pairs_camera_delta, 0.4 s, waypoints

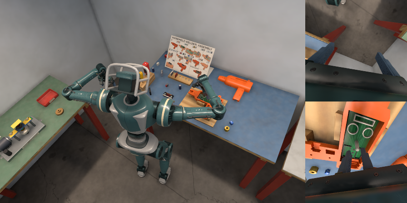R 437 -42 1696, 36 57 74, 8 -81 58, 25. L -370 -133 1807, 13 58 80, -93 -20 29, 110. Base. Camera 1471, -12 -59 -80

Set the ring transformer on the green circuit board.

R: position x=+52 y=+96 z=-84 rotation rx=+4.6 ry=+9.5 rz=+22.9 grip=+35 | L: position x=+0 y=+0 z=+0 | base forward=+0 left=+0 turn_left=+0.0
